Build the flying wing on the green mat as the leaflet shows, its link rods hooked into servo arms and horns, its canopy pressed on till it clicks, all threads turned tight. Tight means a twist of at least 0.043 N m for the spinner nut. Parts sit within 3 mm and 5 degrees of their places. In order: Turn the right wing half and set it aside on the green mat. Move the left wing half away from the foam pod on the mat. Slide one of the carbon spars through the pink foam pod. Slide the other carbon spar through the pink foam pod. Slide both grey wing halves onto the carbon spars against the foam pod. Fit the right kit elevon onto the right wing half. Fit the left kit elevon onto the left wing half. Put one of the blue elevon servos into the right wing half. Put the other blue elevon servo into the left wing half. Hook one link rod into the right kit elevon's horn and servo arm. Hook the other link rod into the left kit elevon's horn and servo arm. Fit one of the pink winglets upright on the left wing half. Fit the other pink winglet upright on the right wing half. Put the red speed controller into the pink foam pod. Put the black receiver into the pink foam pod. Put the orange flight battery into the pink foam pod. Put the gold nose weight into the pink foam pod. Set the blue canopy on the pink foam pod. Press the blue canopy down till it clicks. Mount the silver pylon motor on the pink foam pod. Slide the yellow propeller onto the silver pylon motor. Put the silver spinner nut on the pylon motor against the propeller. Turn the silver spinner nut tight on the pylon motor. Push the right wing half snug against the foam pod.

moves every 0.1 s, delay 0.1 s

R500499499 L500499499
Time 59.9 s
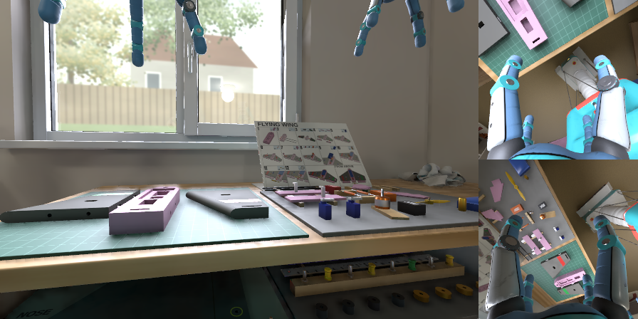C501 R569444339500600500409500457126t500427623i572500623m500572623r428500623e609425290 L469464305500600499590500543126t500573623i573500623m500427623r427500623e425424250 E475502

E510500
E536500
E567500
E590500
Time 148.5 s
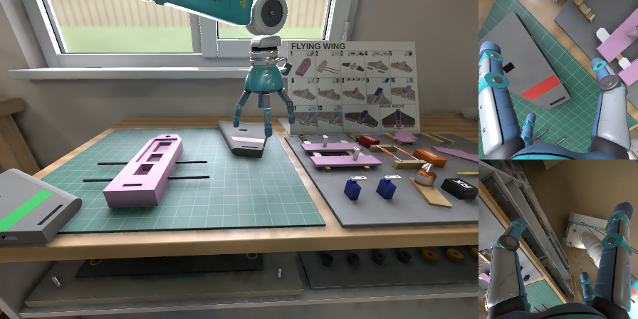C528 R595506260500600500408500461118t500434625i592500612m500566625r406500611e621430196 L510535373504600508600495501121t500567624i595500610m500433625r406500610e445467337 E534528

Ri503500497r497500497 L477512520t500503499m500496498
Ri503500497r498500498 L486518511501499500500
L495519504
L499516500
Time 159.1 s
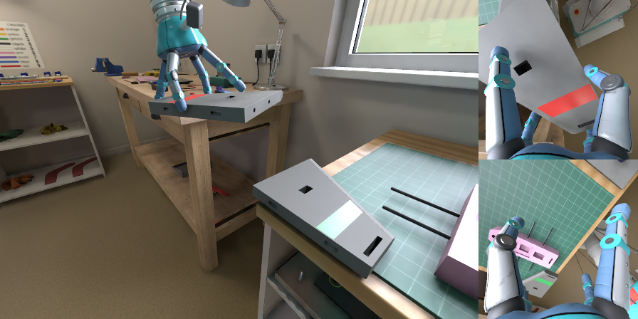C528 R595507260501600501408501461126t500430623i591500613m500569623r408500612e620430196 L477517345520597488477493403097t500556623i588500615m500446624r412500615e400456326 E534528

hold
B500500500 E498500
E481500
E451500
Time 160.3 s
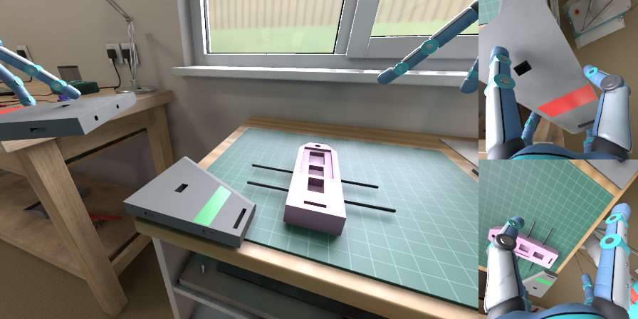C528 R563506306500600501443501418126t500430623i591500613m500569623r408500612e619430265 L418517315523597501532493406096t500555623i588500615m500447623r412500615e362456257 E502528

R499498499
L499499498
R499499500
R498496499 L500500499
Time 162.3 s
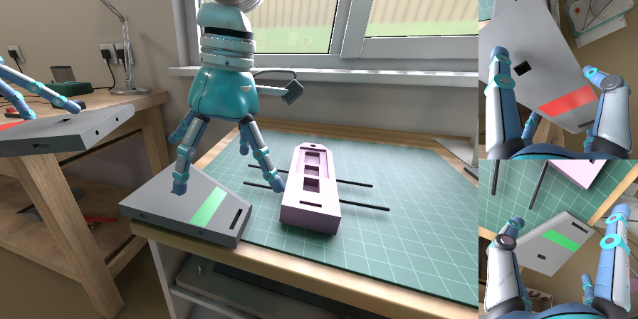C528 R489534313488599502446495416126t500430623i591500613m500569623r408500612e559449294 L418522315523597501533493406094t500555623i588500615m500447623r412500615e362458257 E502528

R493523500
R499518499
R500509499
hold
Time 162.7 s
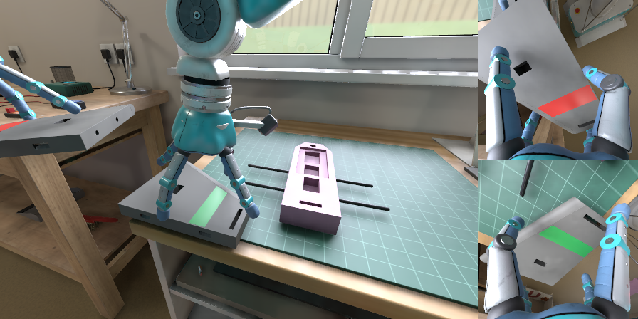C528 R484544313488599502446495416126t500430623i591500613m500569623r408500612e553457294 L418522315523597501533493406094t500555623i588500615m500447623r412500615e362458257 E502528

hold
R501504499
R502510499
R502511499
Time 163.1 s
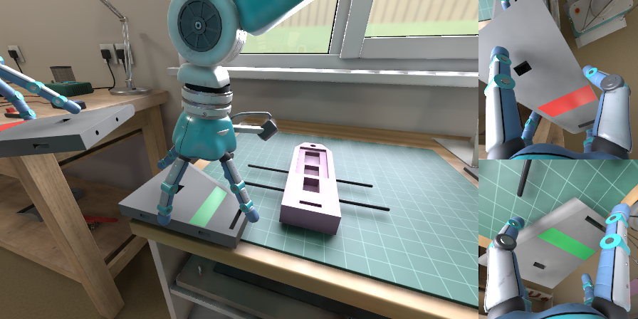C528 R484546313488599502446495416126t500430623i591500613m500569623r408500612e553458294 L418522315523597501533493406094t500555623i588500615m500447623r412500615e362458257 E502528

R501509499
hold
hold
hold
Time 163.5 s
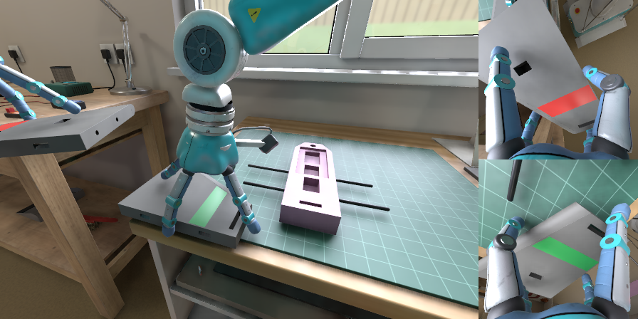C528 R485550313488599502446495416126t500430623i591500613m500569623r408500612e552460295 L418522315523597501533493406094t500555623i588500615m500447623r412500615e362458257 E502528

R500499500t500506500i505500496m500495500
hold
Rt500505500m500495500
Rt500503500m500495500
Rt500502500m500495500
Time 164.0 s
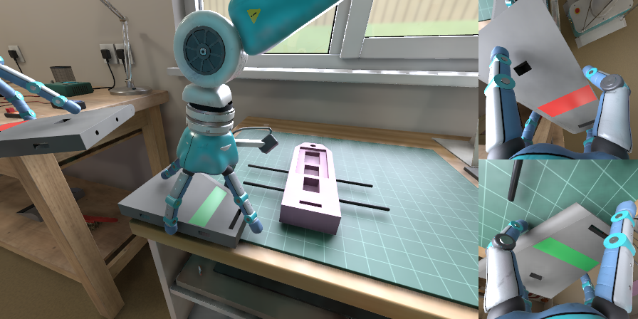C528 R485550313488599502446495416115t500436623i595500610m500564623r408500612e552460295 L418522315523597501533493406094t500555623i588500615m500447623r412500615e362458257 E502528

Rt500502500m500495500
Rt500503500m500495500
Rt500500501m500498500
Rt500503501i498500501m500494501r498500498
Ri497500503m500495501r499500499
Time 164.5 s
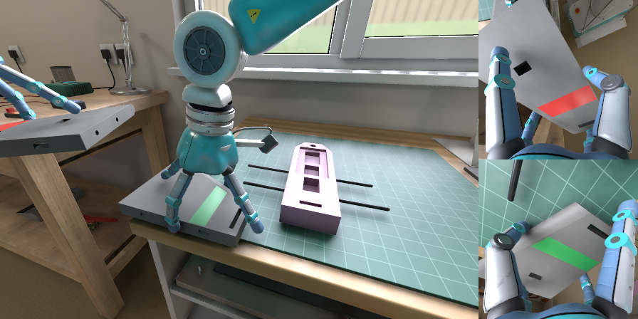C528 R485550313488599502446495416109t500437623i596500609m500560623r408500612e552460295 L418522315523597501533493406094t500555623i588500615m500447623r412500615e362458257 E502528

Rt500505501i496500503m500493501r501500500
Ri498500502
hold
Ri497500502r498500499
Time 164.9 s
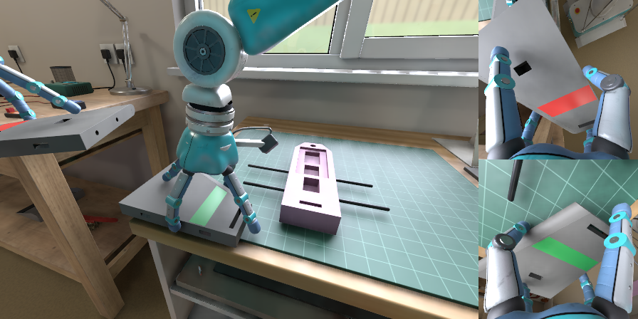C528 R485550313488599502446495416107t500438624i592500612m500559623r412500615e552460295 L418522315523597501533493406094t500555623i588500615m500448623r412500615e362458257 E502528

Ri498500501
hold
Ri497500502
hold
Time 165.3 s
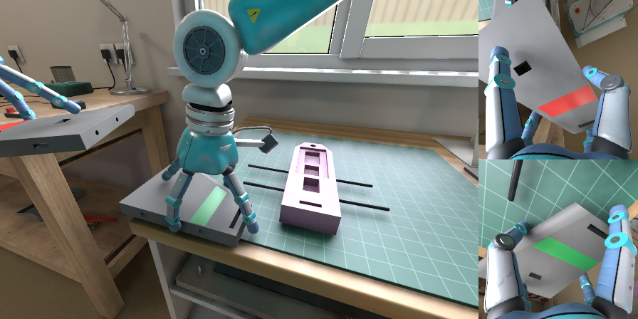C528 R485550313488599502446495416106t500439624i589500614m500558623r410500614e552460295 L418522315523597501533493406094t500555623i588500615m500448623r412500615e362458257 E502528

hold
hold
R500496499
R500494499
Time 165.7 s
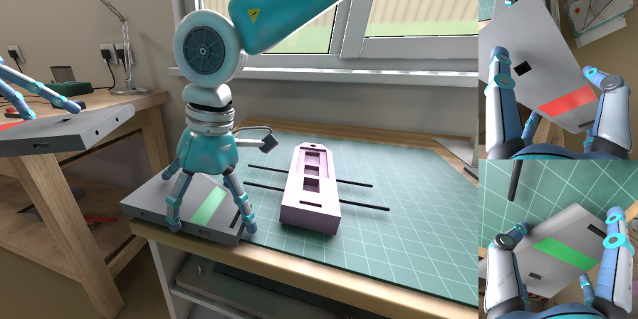C528 R485550313488599502446495416105t500439624i587500616m500558623r410500614e552460295 L418522315523597501533493406094t500554623i588500615m500448623r412500615e362458257 E502528

R500493499
R500493499
R500492499
R500491500
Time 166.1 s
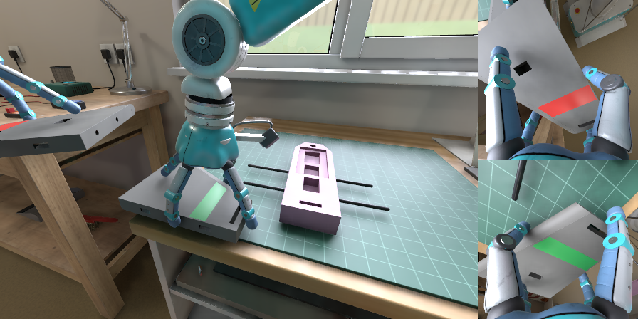C528 R485548313488599502446495416105t500439624i587500616m500558624r410500614e553459295 L418522315523597501533493406094t500554623i588500615m500448623r412500615e362458257 E502528

R500483500t500504500i499500501m500494500r501500500
R502473499 L501497499
R510461498t500504500r502500501 L504491501500501500500
R521455497r503500502 L511486505500503501500
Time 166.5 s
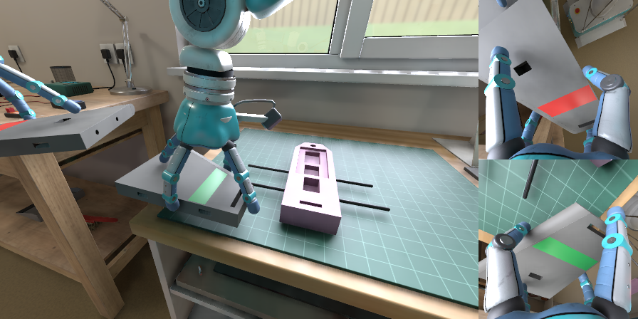C528 R486539313488599502446495416104t500440624i587500616m500557623r411500614e554454294 L418522315523597501533493406094t500554623i588500615m500448623r412500615e362458257 E502528

R538465495i500500499 L526495514500506502500
R553480494 L539509522500509503500
R562491494i499500500 L548517527499512503500
R564497493 L551519528499512503500
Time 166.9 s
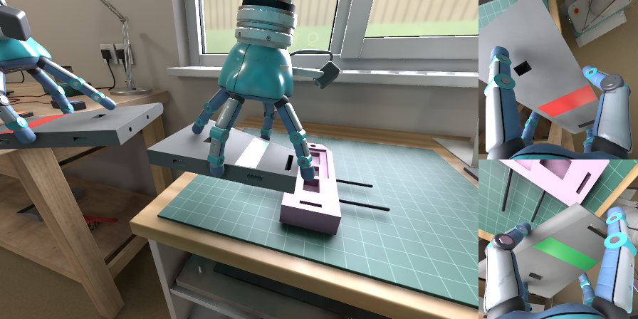C528 R504526312487599502446495416103t500440623i587500615m500557623r413500616e571442293 L430523322520598498523493403094t500554623i588500615m500448623r412500615e369460268 E502528

R563499492 L551518528500512503500
R562499493 L551517528501512503500e553513538
R562499493t500505500i499500501m500493500 L550518527501512503500e555512532
R563499493 L548518526500512503500e556513525
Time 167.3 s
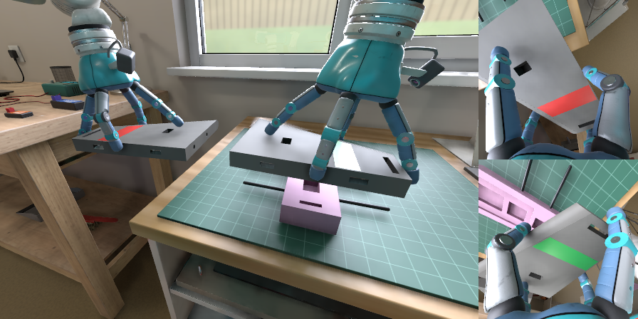C528 R532526309487599502446495416102t500440623i586500616m500556623r414500616e596439286 L452531335515599494505493400093t500554623i588500615m500448623r412500615e390467287 E502528

R563499493e548499468 L538519520500510502500
R563499493e545500464 L526520514501506501500
R562499493e542503462 L513521507501503500500
R562499493e539506460 L504519501
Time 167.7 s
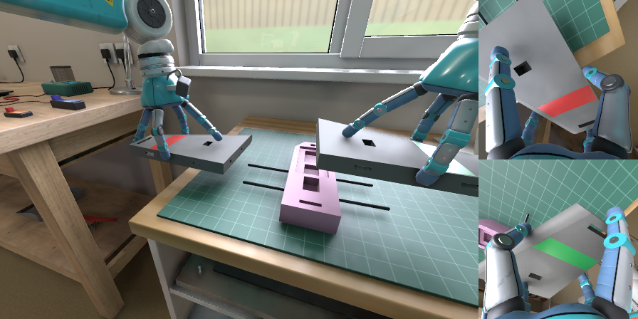C528 R559526307487599502446495416101t500441623i586500616m500556623r414500616e617438272 L466540344511599492492493401093t500554623i588500615m500448623r412500615e411473296 E502528

R560501493e533507461 L500510499
R555504494e526507465 L499502499
R543510495
R530518497
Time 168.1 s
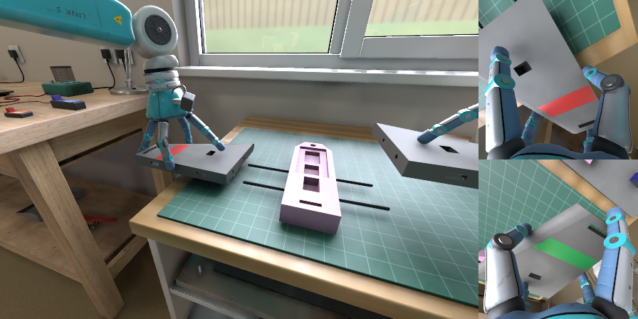C528 R584528305487599501446494416101t500441623i586500616m500555623r414500616e632441256 L467544344511599492492493401093t500554623i588500615m500448623r412500615e413476296 E502528

R516525499
R507528499
R502526499
R499521499
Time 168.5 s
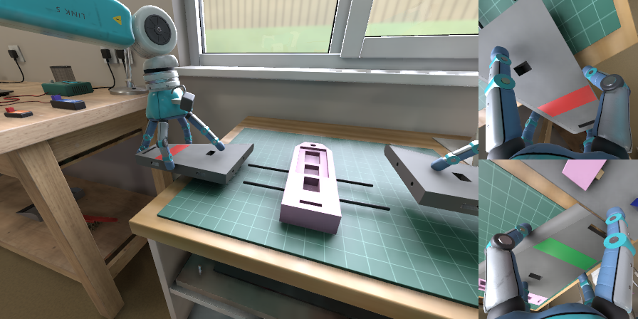C528 R591539304487599501446494416100t500442623i586500616m500555623r414500616e635446254 L467544344511599492492493401093t500554623i588500615m500448623r412500615e412476296 E502528

R499511499t500505501m500493501
hold
hold
R499504501 L500505500500500501500
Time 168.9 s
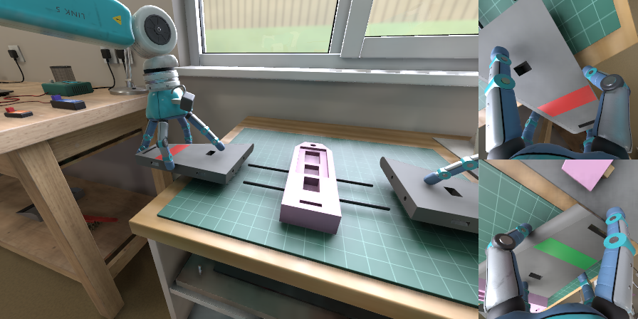C528 R590544304487599501446494416099t500442623i586500616m500555623r414500616e634449257 L467544344511599492492493401093t500554623i588500615m500448623r412500615e412476296 E502528

R498511502 L500511501500499501500
R498513501 L500513501500499501500
R498511500501499500500t500504500m500495500 L500511501r497500498
R499506500t500501500i499500500m500498500 L500506500500500501500t500499500m500501500r499500500
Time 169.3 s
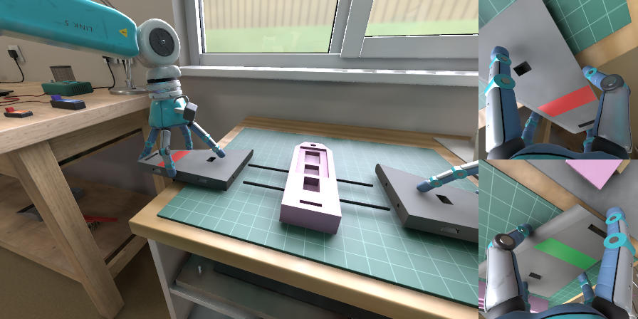C528 R590549305487599501447494416099t500442624i586500616m500555623r414500616e633450259 L467549345510599492493493401093t500554623i588500615m500448623r412500615e414478296 E502528

R500501499500500500500t500499500i500500501m500501500 Lt500501500m500499500
Rt500497500i500500501m500502500 Lt500502500m500498500
Rt500496500i499500500m500504500 Lt500504500m500496500r501500501
Rt500496500i499500500m500504500 L500498499t500505500m500495500r502500502
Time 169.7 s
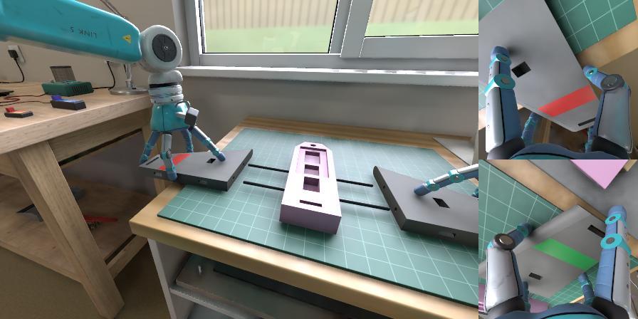C528 R590550305487599502447495415103t500440623i589500615m500556623r414500616e633451260 L466551345509599492493492401097t500556623i588500615m500446623r411500615e415480297 E502528

Rt500498500i499500500 Lt500505500i504500497m500493500r497500497
Li506500495r494500495
Li507500495r493500494
Li505500496r494500495
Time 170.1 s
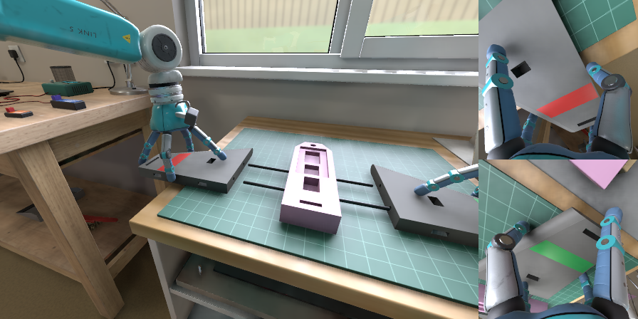C528 R590550305488599502447495415108t500438623i586500617m500560623r414500616e633451260 L466550345509599492493493401108t500561623i591500613m500440624r409500612e415479297 E502528

Li503500497
Ri501500498
Ri501500498 Li502500498
Ri501500497 Li502500498
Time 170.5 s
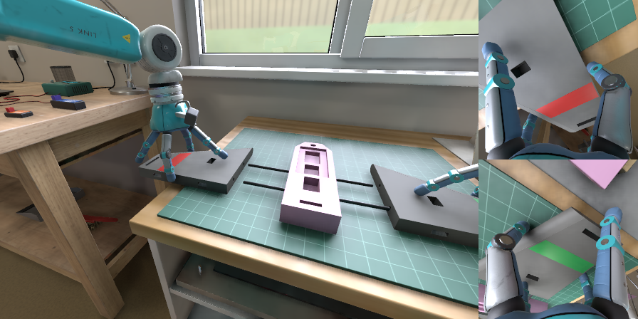C528 R590550305488599502447495415109t500438623i586500617m500560623r414500616e633451260 L466550345509599492493493401109t500562623i593500611m500439623r404500609e415479297 E502528

Li502500498
Li502500498
R500499500500499500500i500500497 L503499499501500500500i502500498
R499499501i501500500 L506499499502501500500i502500498
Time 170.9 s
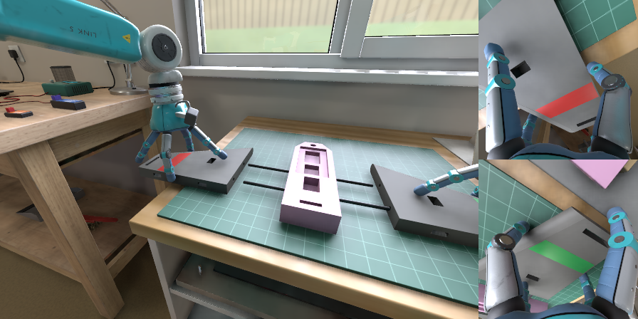C528 R589550305487599502447495415109t500438623i586500614m500560623r414500616e633451260 L467550345509599492493493401109t500562623i592500612m500439623r404500609e415479296 E502528

R497499501m500502500r496500498 L507499498
R496499500i506500498r494500496 L505499498i502500498
R496499499r494500495 L504499497i502500498
R496498499501499500500i504500497e497496503 L504498496
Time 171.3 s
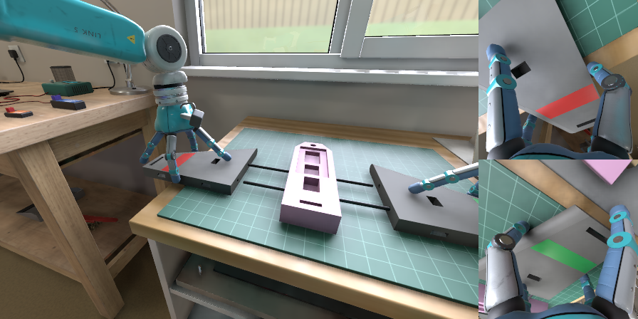C528 R588550305488599501448495415110t500438623i591500613m500561623r409500613e632452261 L469551344509599493492494400110t500562623i591500613m500439623r404500609e416480297 E502528

R497498499t500501500i502500498e497497503 L503498497
Ri502500498r498500498 Li504500497
Ri502500498r498500498
Ri502500499r498500499
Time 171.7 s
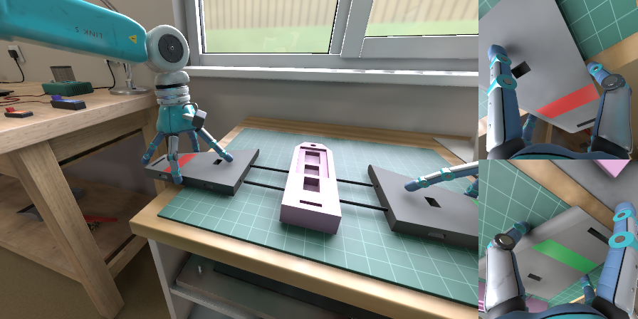C528 R587550305488599502448495415110t500438623i594500610m500561623r407500610e631451262 L470551344509599493492494400110t500562623i591500613m500439623r404500609e416479297 E502528

Ri502500499 Li503500497
R500499501r499500499 L502499499501499500500i503500497
R499500503500499500500 L504499498i503500497
R497499503 L505499498
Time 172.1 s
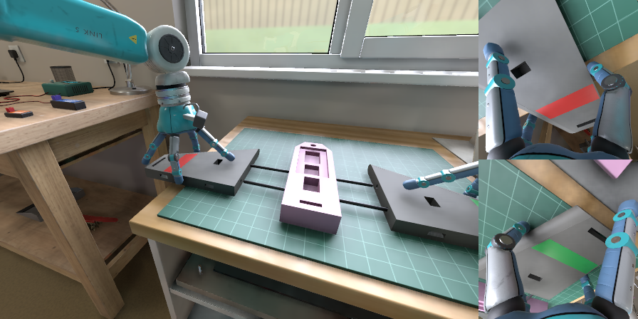C528 R587550306488599502448495414110t500438623i596500609m500562623r405500610e631451262 L471551344509599494493495400110t500562623i593500612m500439623r404500609e416480297 E502528

R496499502 L505499498
R495499501r498500498 L505498497
R495498501r498500498 L506498497
R495498501r498500498 L506499497
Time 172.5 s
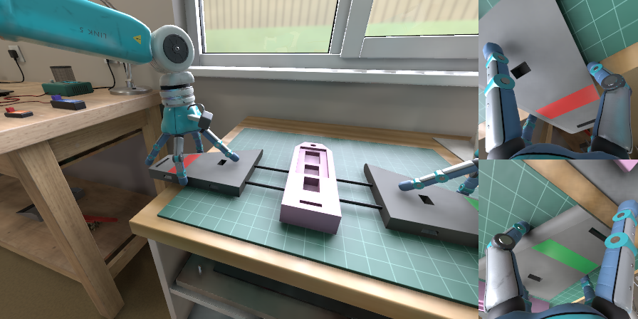C528 R586550307488599502449495414110t500438623i596500609m500562623r408500612e630451264 L473551343509599494493495400110t500562623i593500611m500439623r404500609e418480297 E502528

R495499501r496500496 L505499497
R495499501 L505498497
R495499501 L505498497
R495498501 L505499497
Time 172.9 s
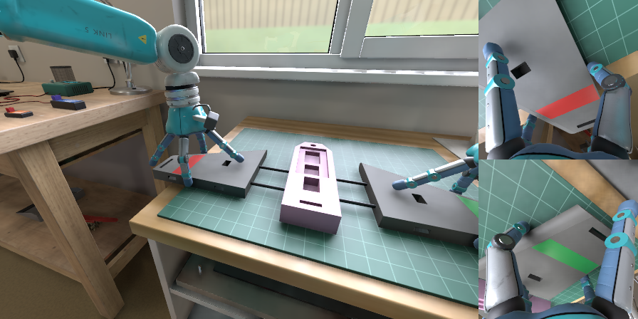C528 R583550308488599502449495414110t500438623i596500609m500562623r408500612e629451266 L475551342509599494493495400110t500562623i593500611m500439623r404500609e419480297 E502528

R495498500 L505499497
R495499500 L505499497
R495499501 L505499497
R495499501 L505499497
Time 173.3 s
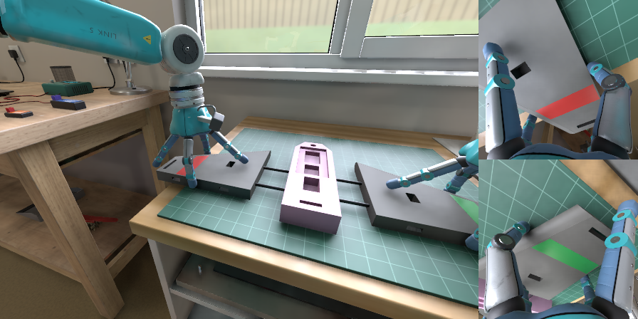C528 R581550308488599502449495414110t500438623i596500609m500562623r408500612e628451267 L478551341509599494493495400110t500562623i593500611m500439623r404500609e420480297 E502528

R495498501 L505498497
R495498501 L505498498
R496499501 L505498498
R496499501 L506499497
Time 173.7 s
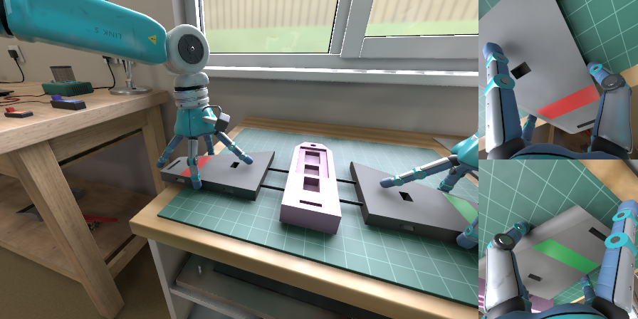C528 R579550309488599502449495414110t500438623i596500609m500562623r408500612e627452268 L480551340509599494493495400110t500562623i593500611m500439623r404500609e422480297 E502528

R495498501 L506499497
R495498501 L505499497
R495499501 L505498498
R495499501 L505498497
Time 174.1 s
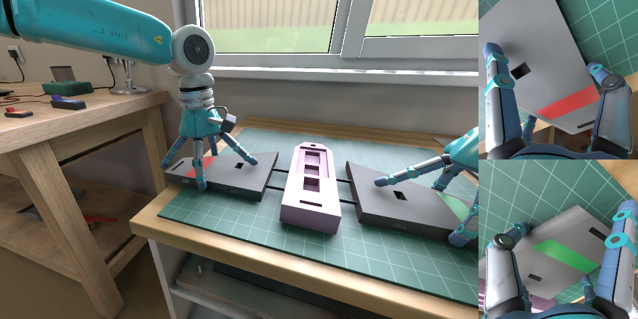C528 R577550310488599502449495414110t500438623i596500609m500562623r408500612e626452270 L482551340509599494493495400110t500562623i593500611m500439623r404500609e423480298 E502528

R495498501 L505498497
R495498501 L505499497
R495499501 L506499498
R496499500 L506498498
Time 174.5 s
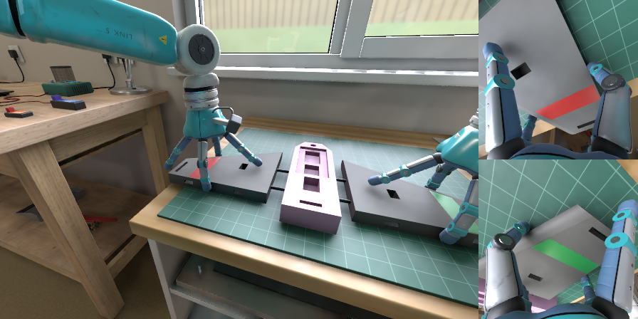C528 R575550311488599502449495414110t500438623i596500609m500562623r408500612e624452271 L484551339509599494493495400110t500562623i593500611m500439623r404500609e425480298 E502528

R496498500 L505498497
R495498501 L505499497
R495499501 L505499497
R495499501 L505498497
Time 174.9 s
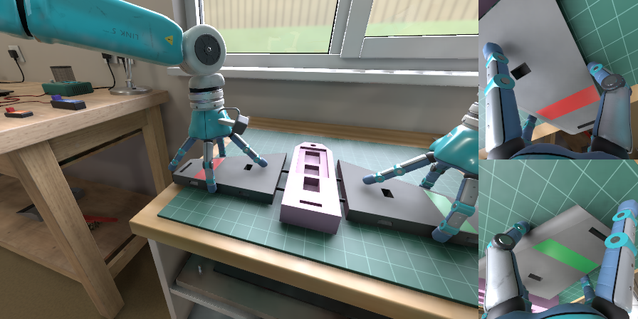C528 R573550311488599502449495414110t500438623i596500609m500562623r408500612e623452273 L487551338509599494493495400110t500562623i593500611m500439623r404500609e427480298 E502528

R495498501 L506498497
R495498501 L506499497
R495499501 L505499497
R495499501 L505499498
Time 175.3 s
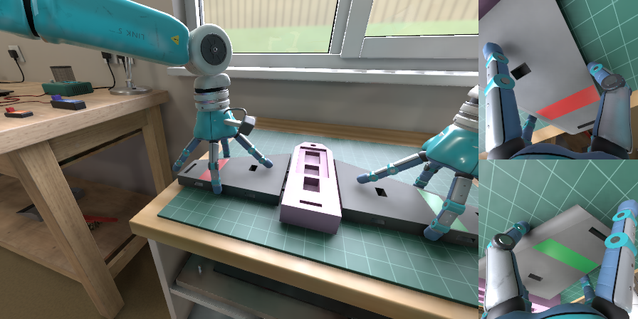C528 R571550312488599502449495414110t500438623i596500609m500562623r408500612e622452274 L489551337509599494493495400110t500562623i593500611m500439623r404500609e428480298 E502528

R496498501 L505499498
R498498500
hold
L500498499
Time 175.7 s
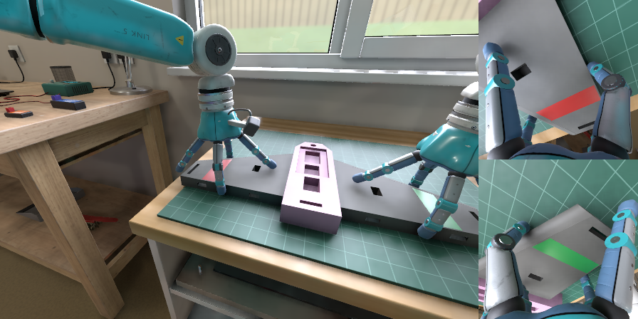C528 R569550312488599502449495414110t500438623i596500609m500562623r408500612e621453275 L491551337509599494493495400110t500562623i593500611m500439623r404500609e430480298 E502528

hold
Rt500496500m500504500 Lt500504500m500495500
Rt500494500m500506500 Lt500506500m500494500
hold
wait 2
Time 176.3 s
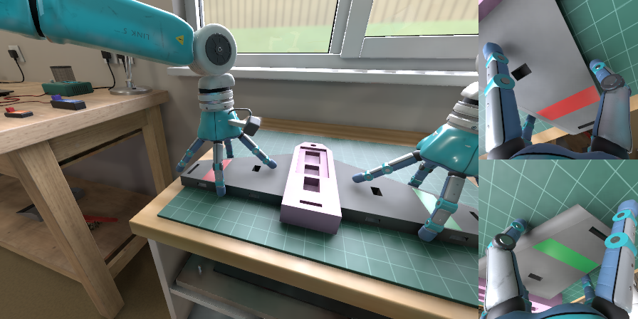C528 R569550312488599502449495414121t500433623i596500609m500567623r408500612e621453275 L491551337509599494493495400121t500567623i593500611m500433623r404500609e430480298 E502528

hold
R500497499 L500497499
R500490499 L500488499
R500480499 L499477498
R503469499 L492467495500499500500
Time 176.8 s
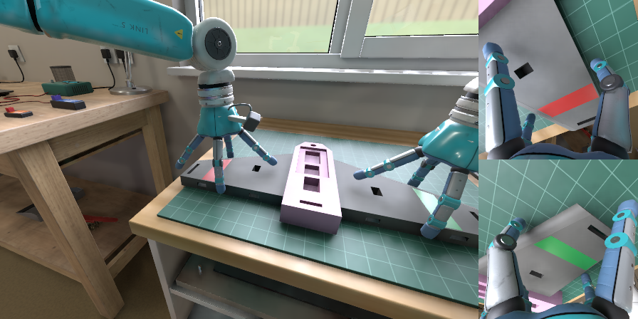C528 R569548312488599502449495414122t500432623i596500609m500568623r408500612e621452274 L491548337509599494493495400122t500568623i593500611m500432623r404500609e429479298 E502528

R509464500500499500500t500505500m500496500e508479484 L482462491501497501500
R524468501501498500500t500512500m500488500e513483478 L469464484501495502500
R539478501501496499500t500512500m500488500e521494472 L460469478501494502500
R548488501501495499500t500508500m500489500e522500471 L455471475500493503500
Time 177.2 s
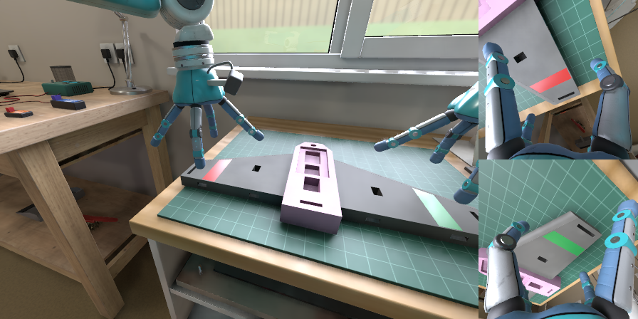C528 R577534313488599502451496413106t500440623i596500609m500560623r408500612e625444267 L481534332508600496498496400122t500568623i593500611m500432623r404500609e419470298 E502528

R551496501501495500500t500505500m500489500 L455471476500493503500
R552499502502495500500t500504500m500488500 L454472476501493503500
R552499502502495499500t500505500m500489500 L454473476501494503500
R552498502501495499500t500507500m500488500 L454473476500494503500
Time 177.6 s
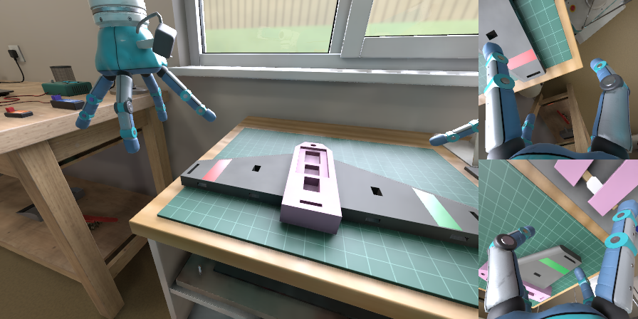C528 R599533314487599504458498409086t500448623i596500609m500547623r408500612e634446256 L461522321504600498509498400122t500568623i593500611m500432623r404500609e398461291 E502528

R551498502501495500500t500508500m500488500 L456473476500493502500
R550499502502495500500t500508500m500488500 L460475479501494502500e466482471
R548499501502496499500t500507500m500488500 L465478481500495502500e473483473
R540503501501496499500t500511500m500487500 L474483486500496502500
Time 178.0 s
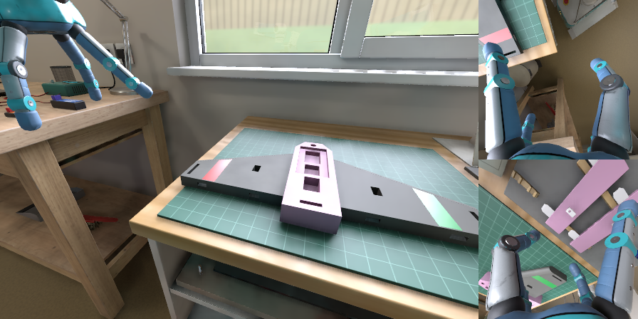C528 R621533316487599504464499407063t500457624i596500609m500534623r408500612e638448249 L443511312501600500518500402122t500568623i593500611m500432623r404500609e381453279 E502528

R529508501t500512500m500494500 L482489491500497502500
R515512501t500513500m500494500 L491494495
R505512500501499500500t500513500m500496500
R500508500t500503499m500493498
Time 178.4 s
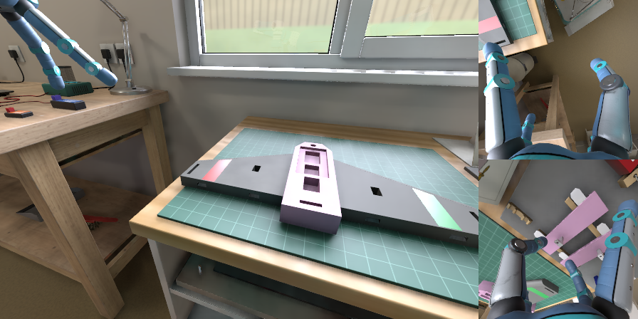C528 R631537316487599504467500406040t500471624i596500609m500524624r408500612e639451248 L436507308499600500522500402122t500568623i593500611m500432623r404500609e375449272 E502528

Rt500503500m500498500
Rt500504499m500496499
Rt500506498i498500502m500495498r498500498
R500500499t500501500i500500499m500499500r496500496
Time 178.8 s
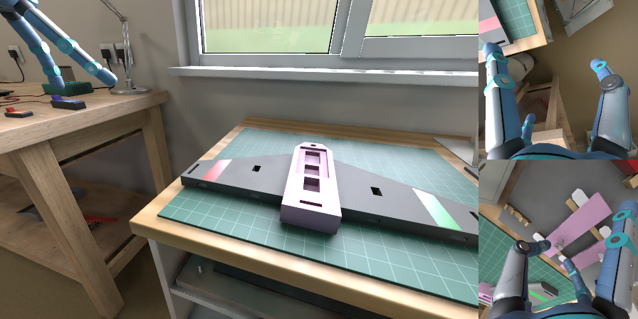C528 R631539317487599505468501405029t500477623i596500609m500520623r408500612e639452249 L436507308499600500522500402122t500568623i593500611m500432623r404500609e375449272 E502528

R502506498499500500500t500500501m500503501r497500497
R502512497i502500498
R501514498
R501512499
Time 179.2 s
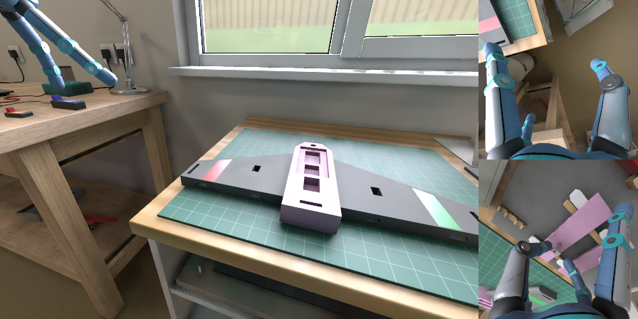C528 R632542316487599504468500405029t500478623i594500611m500521623r409500613e639453250 L436507308499600500522500402122t500568623i593500611m500432623r404500609e375449272 E502528

R501507499
Ri503500497
hold
Rt500505500i502500498m500496500r495500496
Rt500506500m500495500
